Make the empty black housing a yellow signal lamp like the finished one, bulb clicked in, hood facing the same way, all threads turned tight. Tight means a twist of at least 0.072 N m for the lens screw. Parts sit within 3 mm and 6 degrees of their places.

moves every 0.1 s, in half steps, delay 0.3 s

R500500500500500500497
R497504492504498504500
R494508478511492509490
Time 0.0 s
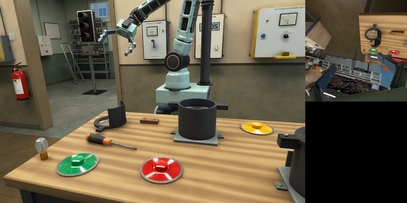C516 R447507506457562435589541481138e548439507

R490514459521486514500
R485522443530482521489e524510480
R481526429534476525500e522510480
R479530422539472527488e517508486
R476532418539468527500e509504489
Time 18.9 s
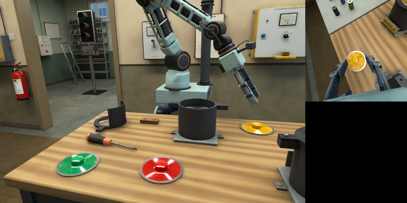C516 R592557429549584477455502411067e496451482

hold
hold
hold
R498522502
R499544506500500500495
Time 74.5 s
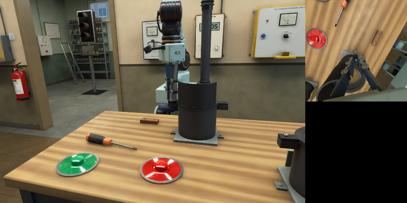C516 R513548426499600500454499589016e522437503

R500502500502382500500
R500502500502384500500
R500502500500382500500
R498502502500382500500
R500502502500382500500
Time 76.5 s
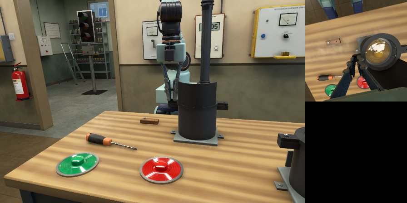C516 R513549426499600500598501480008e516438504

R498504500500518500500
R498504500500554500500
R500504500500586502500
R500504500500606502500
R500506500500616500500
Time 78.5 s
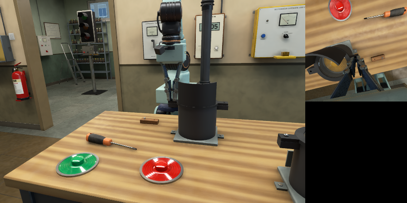C516 R514548426499600499408499538007e522437503

R498508500500620502500
R498508500500620502500
R498508500500622500500
R498508500500622500500
R498508500500618502500
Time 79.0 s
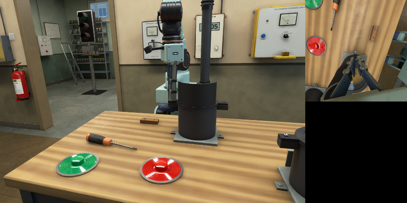C516 R514548426499600500492500600007e522437503

R498508500500608502500
R498508500500584500500
R498508500500544500500
hold
hold
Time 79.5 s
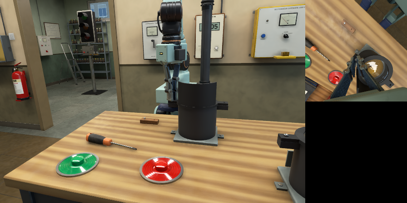C516 R514548426499600499583501556007e523437503

R500500500500500500500
hold
hold
hold
R500500500500500500508
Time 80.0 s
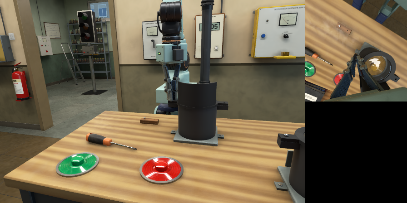C516 R514548426499600499588501547007e523437503

hold
hold
R500502498
hold
R498502498500476500500
R498502500502440500500
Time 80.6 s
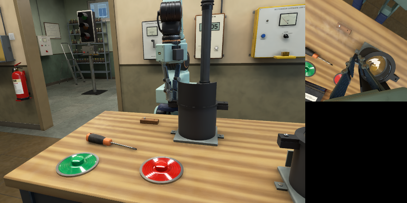C516 R514548426499600499588501547016e523437503

R498502502502410500500
R500502500500392500500
R502502500500384500500
R500502500500384500500
R502502500500384500500
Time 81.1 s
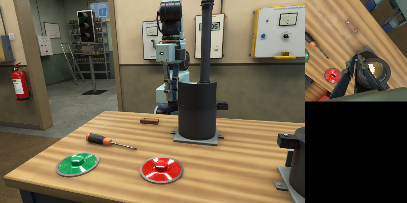C516 R513548426499600500554500584016e523437503

R502502500502384500500
R500502500502384500500
R500502500502382498500
R500502502502382498500
R500502500500384500500
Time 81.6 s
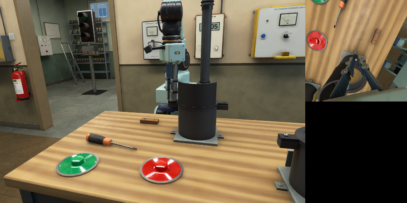C516 R513548426498600500449499586016e522437503

R500502500500384500500
R500502502500382500500
R500502500500382500500
R500502500500384500500
R500502500502382500500
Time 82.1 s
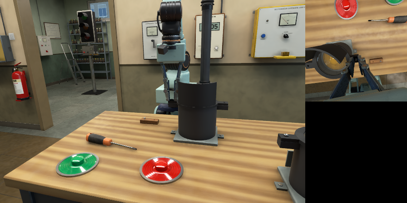C516 R513548426499600500400499504016e522437503

R498502500502384500500
R500504498500384500500
R502504500500384500500
R502506500500382500500e488502501
R502508500500382500500
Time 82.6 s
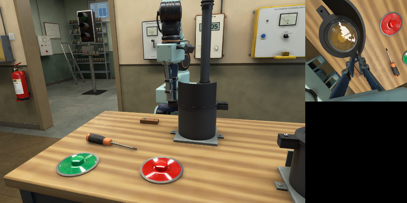C516 R513548426499600500453500412016e521437503

R502508504502384500500
R502508504502382500500
R500508504502388500500
R500508504502398500484
R500508504500428500500
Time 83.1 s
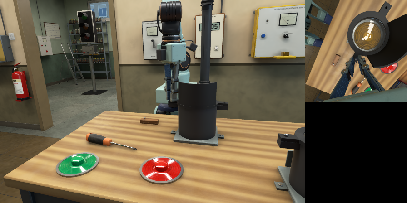C516 R513548426499600499558500418016e519438503

R500508504500470500500
hold
hold
hold
hold
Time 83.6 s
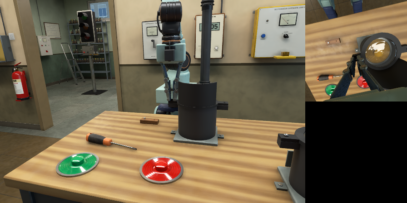C516 R513548426499600499598501480008e518438504

R500506504502526500500
R500508504502560500500
R500508504500588500500
R500508502500604500500
R500508502500610500500
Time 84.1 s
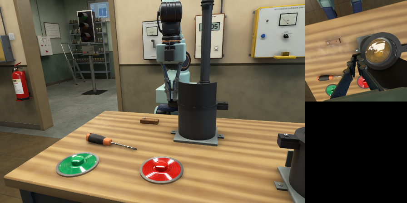C516 R513549426499600499594501467007e518438503

R500508502500612500500
R502508502500614500500
R502508502500612500500
R502508500500612500500
R502508500500612500500
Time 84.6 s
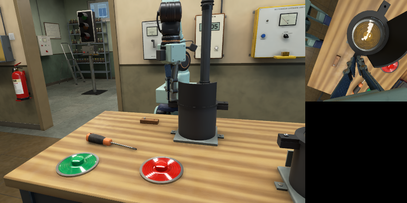C516 R513548426499600499536500407007e520438503

R502508500500612500500
R502508498500614500500
R502508498500614500500
R500508498500612500500
R500508498500606502500
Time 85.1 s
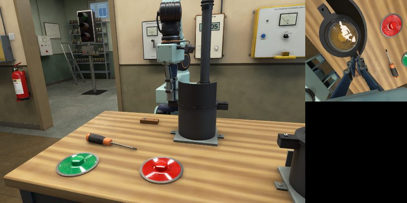C516 R513548427499600499438499422007e521437503

R500508498500600502500
R500508496500570500500
hold
R498508496500508500500
hold
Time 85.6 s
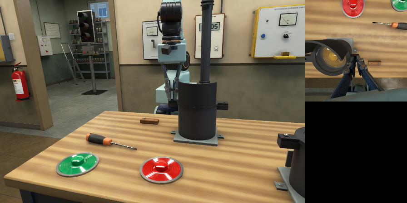C516 R514548427499600500401499516007e522437503

hold
R498508496500520500500
R498508496500546500500
R498508496500562500500
R498508496500566502500
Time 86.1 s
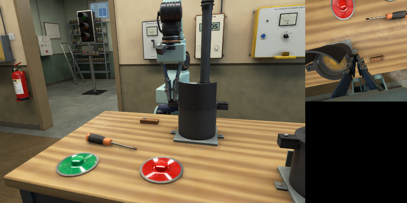C516 R514548427499600500403499522007e522437503

R498508498500554502500
R496508498500536500500
R496508498500528500500
R496508498500524502500
R496508498500524502500
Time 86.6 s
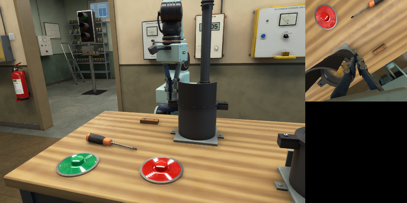C516 R514548427499600500425500566007e523437503

R496508498500524500500
R496508498500536500500
R496508498500552502500
R500500498500490500500
hold
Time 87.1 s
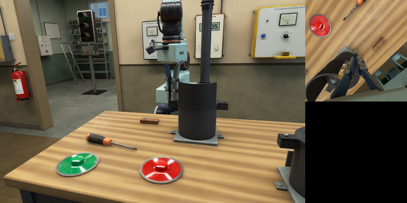C516 R514548426499600499439500579007e523437503

hold
hold
hold
R500504498500536500500
R500508498500574500500
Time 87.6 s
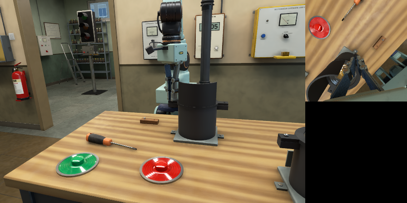C516 R514548426499600500441500581007e523437503

R500508498500588500500
R500508498500588500500
R500508496500588500500
R498508496500588502500
R498508496500588502500
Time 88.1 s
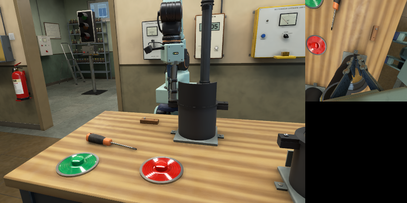C516 R514548426499600499489500599007e523437503

R498508496500588500500
R498508496498588500500
R498508496498582502500
R498508496500552502500
R498508498500520500500
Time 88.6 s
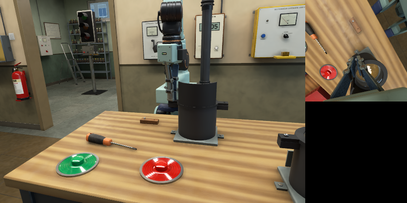C516 R514548426499600500570501571007e524437502

hold
hold
R500500498500500500500
hold
hold
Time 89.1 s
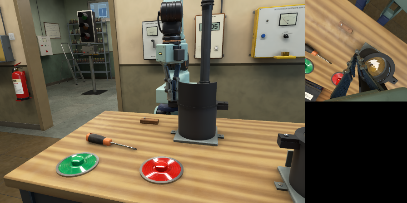C516 R514548426499600500585501553008e524437502

hold
R500500500
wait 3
R500500500500500500510
R500500500500500500509
hold
hold
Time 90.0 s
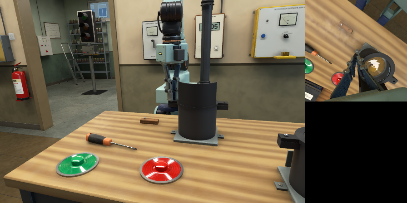C516 R514548426499600500585501553008e524437503

hold
hold
R498480500500498500500
R496460500500494500500
R494462505500478500500
R491476509500462500503
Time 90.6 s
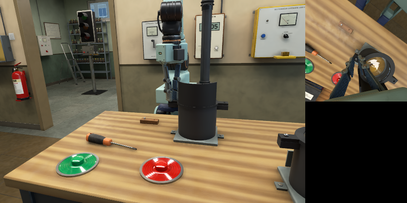C516 R514548426499600500585501553017e524437503

R485494513500448500500
R478508522500436500503
R469516531500430500500
R463516536500430500500
R460514540500430500500
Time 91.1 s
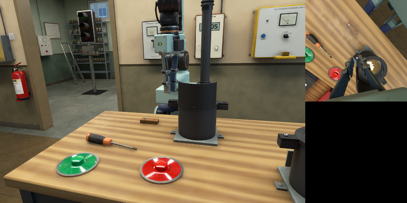C516 R512541428499600499568501574020e526437507

R460514544502426500500
R458512544502428500500
R458510542500428500503
R458506542500428500500
R458506544500426502500
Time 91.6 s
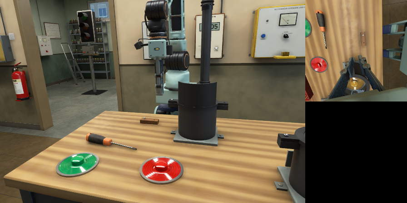C516 R502545438499600499507501600021e527436512

R462516540500428502500
R465530535502428500500
R472552527502434500500
R480570520500440502500
R487576515500450502500
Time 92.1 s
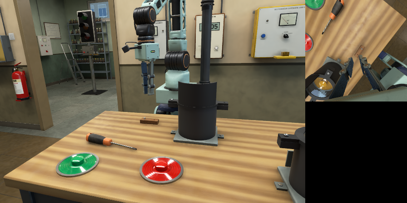C516 R490548450500600499442501581024e528436517

R493570509500464500500
R496558504500480500500
R498544500
R500522500
hold
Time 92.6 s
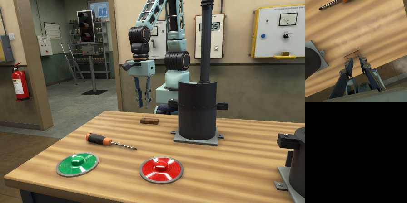C516 R485566455500600500409500542024e521437508

hold
R502512500
R502524502500500500495
R502526502
R500520500
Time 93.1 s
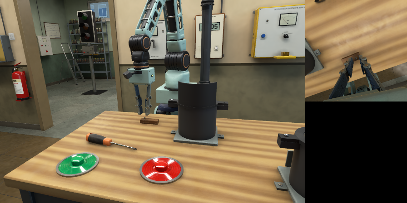C516 R485571455500600500408500540024e518438504

R500512500
hold
hold
R500500500500500500481
hold
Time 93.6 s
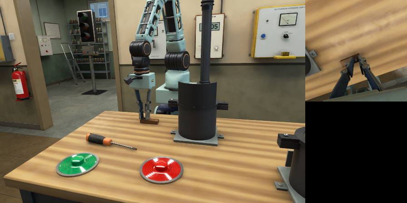C516 R485577455500600500408500540019e516439500

hold
hold
hold
hold
hold
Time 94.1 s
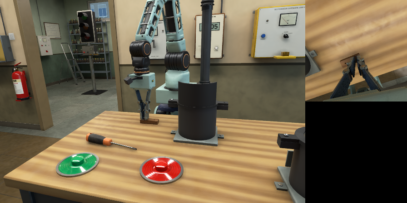C516 R485577455500600500408500540008e516439500

hold
R504472498500496500500
R510442495500488500500
R521428488500472500500
R530422481500458500500
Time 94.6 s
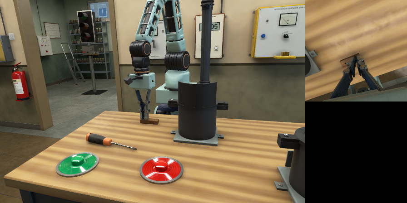C516 R485577455500600500408500540007e516439500

R540412476500444500500
R548404473500434498500
R552412471502430498500
R553426469502426498500
R555446469502424500500
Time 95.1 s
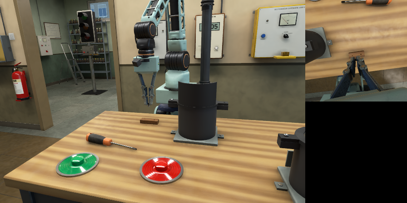C516 R492557451499600499400499509007e526436514

R553464469500424500500
R553480469500424498500
R553490469500426498500
R553496469500426498500
R556500471500426498500
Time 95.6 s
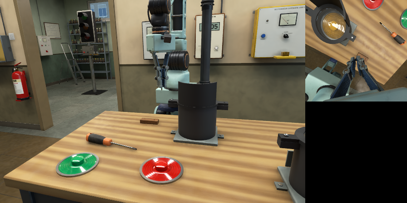C516 R506539443499600500418499443007e531436520

R553502469500424498500
R553502469498424500500
R553500469498426500500
R554500471500426498500
R553500469500426498500
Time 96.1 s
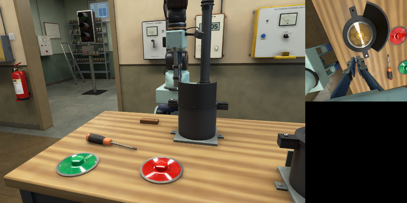C516 R521538435500600500475500403007e529436515

R553500469500426498500
R554500471498426498500
R554500471498426498500
R554498471500426500500
R554498471500426500500
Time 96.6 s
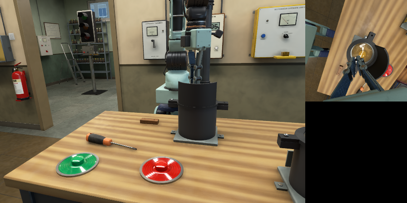C516 R536538426499600500545501411007e529437507

R550500471500430498500
R544500474500436498500
R538498478498446498500
R531502483498458498500
R521514490500472498500
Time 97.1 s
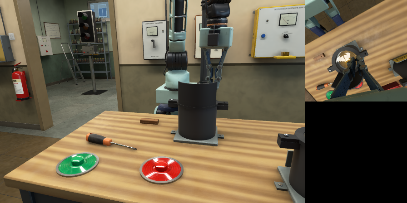C516 R551537417499600500594501466007e529439495

R511524493500484500500
R504518498
hold
hold
hold
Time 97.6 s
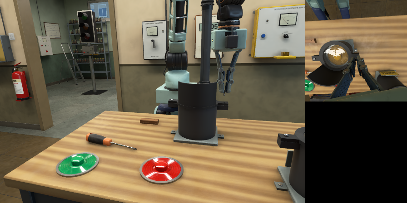C516 R557540414500600500600500495007e529440491

R500510498
R500520496498500500500
R500516496
hold
hold
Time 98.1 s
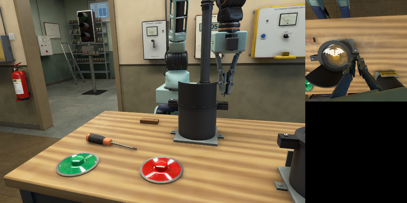C516 R558542414499600500600500495007e529441490

hold
R500504500
R502506502
R502508502
R500508500
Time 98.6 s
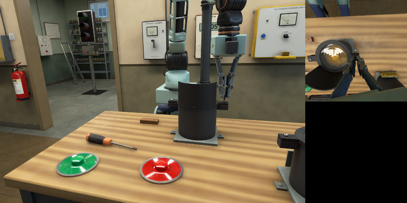C516 R557544414499600499600500495007e529441490

R500508500
R500508500
R500510500
R500510500
R500510500
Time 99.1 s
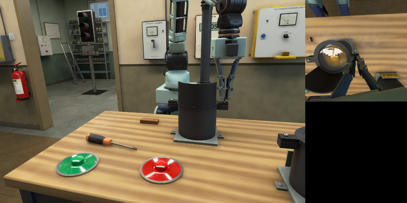C516 R558546414500600499600500495007e529441489

R500508500
R500500500
hold
hold
hold
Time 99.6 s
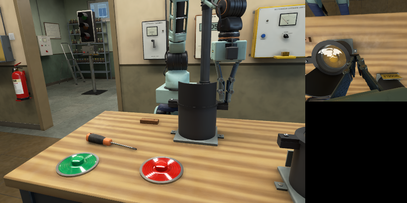C516 R558548414499600499600500495007e529441488

hold
hold
R498500500500506500500
R498500500500538500500
R498500500500572500500
